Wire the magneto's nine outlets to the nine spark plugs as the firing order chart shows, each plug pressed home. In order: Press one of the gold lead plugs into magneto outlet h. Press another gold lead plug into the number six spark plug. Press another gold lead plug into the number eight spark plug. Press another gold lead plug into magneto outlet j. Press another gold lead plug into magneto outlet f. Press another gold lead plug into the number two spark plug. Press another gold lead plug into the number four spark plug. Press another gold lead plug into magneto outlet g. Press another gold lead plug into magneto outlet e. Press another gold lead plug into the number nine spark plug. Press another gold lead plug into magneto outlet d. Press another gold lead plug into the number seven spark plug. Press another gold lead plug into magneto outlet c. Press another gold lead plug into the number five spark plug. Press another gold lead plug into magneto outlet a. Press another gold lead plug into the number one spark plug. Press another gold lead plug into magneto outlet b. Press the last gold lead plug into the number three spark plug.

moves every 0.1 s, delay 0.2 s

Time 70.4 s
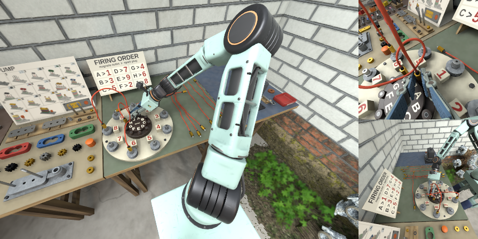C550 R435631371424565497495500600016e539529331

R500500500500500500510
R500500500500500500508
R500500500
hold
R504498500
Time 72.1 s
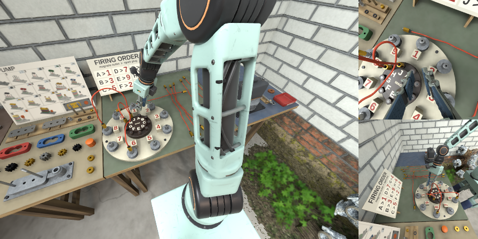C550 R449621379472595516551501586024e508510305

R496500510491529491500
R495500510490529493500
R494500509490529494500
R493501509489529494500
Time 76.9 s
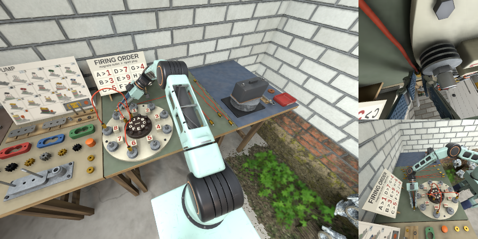C550 R407644398429562467543501410016e493563351

hold
R502491498500498498500
R504479497501495496500
R508469495504490494500
R511467493506486491500
R514465490507482489500
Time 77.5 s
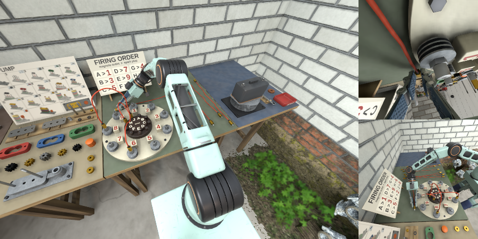C550 R408638397433565464547500412016e492559349

R516464488509478488500
R518465488511477488500
R519467488512476488500
R520469490512476490500
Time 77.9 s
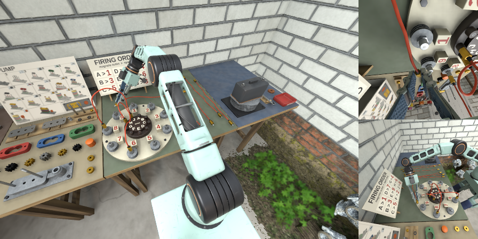C550 R415623392456579458570501429016e485554344

R522472492513475491500
R523475493514474492500
R524478495514474493500
R525481497514474496500
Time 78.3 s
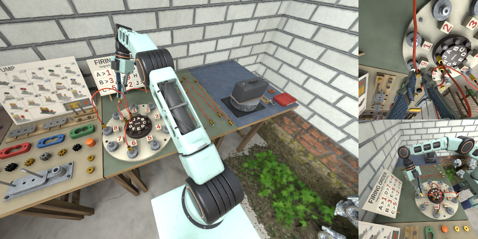C550 R423612388480591463589501455016e482549339

R526484499514474497500
R527485500515473499500
R526488500514473500500
R525491499512473501500
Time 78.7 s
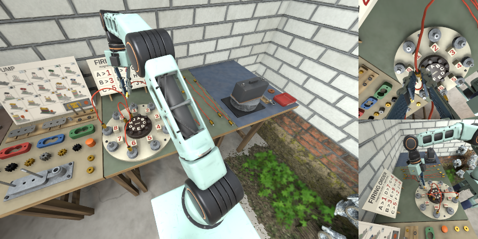C550 R435602387499598482600501498016e485530324

R523494497511472502500
R522497494509471504500
R521500492507470504500
R519504491506470504500
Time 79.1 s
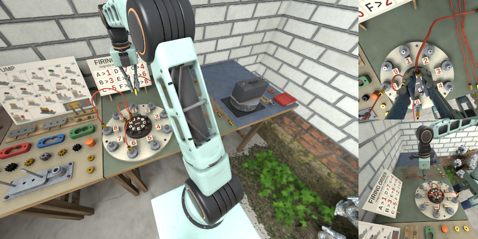C550 R445599386499600501592500539016e496516312

R517507488504471503500
R516509486502470502500
R514512484501469502500
R513514483501470502500
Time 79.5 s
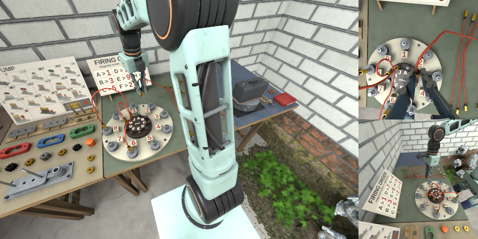C550 R454601381491599508565500576016e505510303

R511515481501470503500
R507516478501470504500
R503516477501470506500
R497516474500472509500
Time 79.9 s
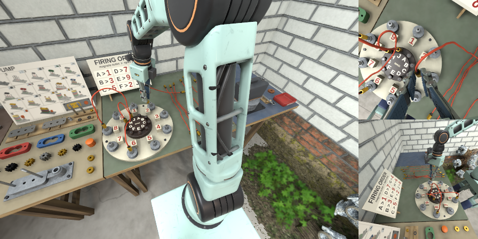C550 R459608373484599504524500597016e511508298

R491516471499474512500
R483514470498478515500
R477512471496483518500
R476510474495488517500
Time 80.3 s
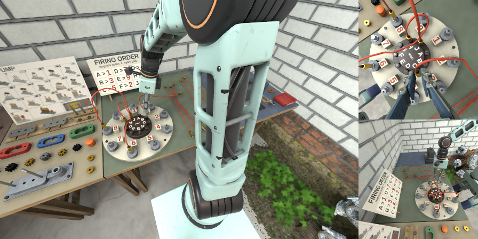C550 R457615361469595495484500599016e514507297

R477510477495491516500
R480510481496493513500
R484510485497495510500
R488510489498496506500
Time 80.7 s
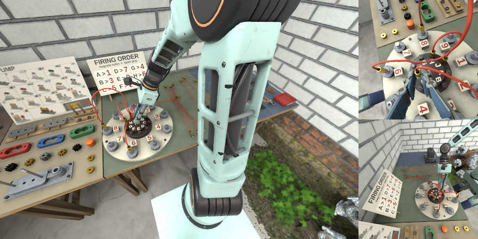C550 R446620350449584482467500594016e516509302

R492510493498498504500
R496506497499499502500
hold
hold
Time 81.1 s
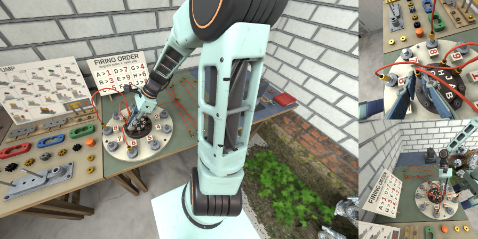C550 R442624346443579477463500593016e517511307

R500500500
R500501500
R500503500
R500505500500500499500
